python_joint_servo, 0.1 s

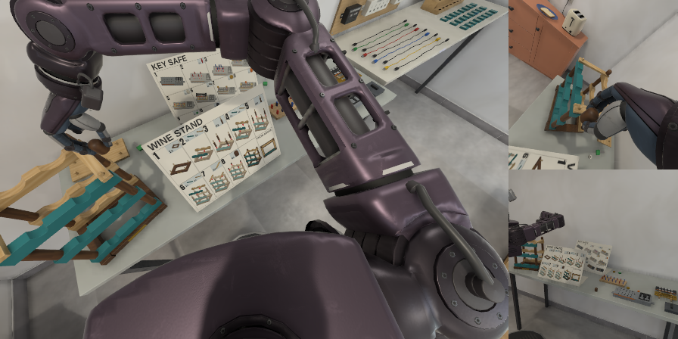R joints 103 -4 -87 83 112 -58 -16, 376 241 363, 0 0 -100, -19 98 0, 15, tips 13 26 104, 20 55 105, 5 53 104, -8 35 47, -18 35 43. Torso joints 721. Base. Camera 113 -15 642, 44 -11 -89, -23 -97 0
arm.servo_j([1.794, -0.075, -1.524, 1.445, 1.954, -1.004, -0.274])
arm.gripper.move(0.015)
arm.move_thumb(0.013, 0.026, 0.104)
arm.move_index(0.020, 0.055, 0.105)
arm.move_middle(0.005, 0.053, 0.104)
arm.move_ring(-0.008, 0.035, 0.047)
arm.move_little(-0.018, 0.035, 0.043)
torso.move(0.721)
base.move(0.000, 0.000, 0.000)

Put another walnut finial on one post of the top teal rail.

arm.servo_j([1.734, -0.232, -1.505, 1.267, 1.957, -1.036, -0.407])
arm.gripper.move(0.000)
arm.move_thumb(0.015, 0.042, 0.098)
arm.move_index(0.018, 0.046, 0.102)
arm.move_middle(0.005, 0.045, 0.101)
arm.move_ring(-0.008, 0.036, 0.047)
arm.move_little(-0.018, 0.034, 0.044)
